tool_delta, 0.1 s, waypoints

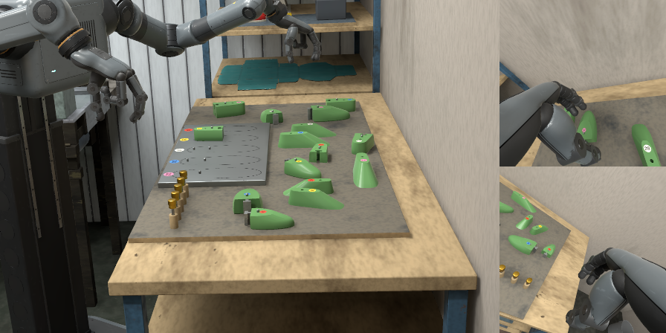R -267 345 1354, 1 100 0, 98 -1 -20, 55, tips 17 10 124, 27 82 125, 6 82 124, -13 41 66. L 142 406 2175, 8 98 -18, -90 -1 -44, 65, tips 17 -6 123, 27 -88 125, 6 -88 124, -13 -40 67. Base. Camera 634, -1 32 95, 100 4 0

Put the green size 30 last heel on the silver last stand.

R500501500500500500499t500500500i500500500m500500500r500500499 L425400556518509434501t500500500i500499500m500499500r500500500 B500500500
